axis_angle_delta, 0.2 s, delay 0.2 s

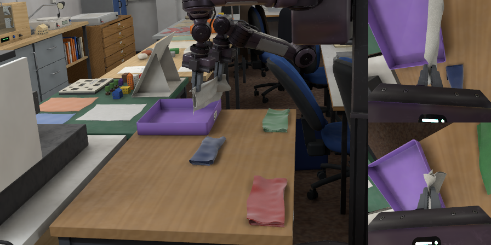R 463 -82 171, 16 -2 -99, -98 10 -16, 5. L 480 96 171, 17 -2 -99, -98 10 -17, 7. Base. Camera -272 1842 618, 40 -87 -29, -91 -40 -7

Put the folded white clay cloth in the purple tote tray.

right position: 1.3 -0.8 -0.3; rotation: 0.01 0.03 1.00 2.9; gripper: 0.0
left position: 0.2 -0.8 -0.2; rotation: -0.03 0.11 0.99 3.1; gripper: 0.6
base: 0.0 0.0 0.0
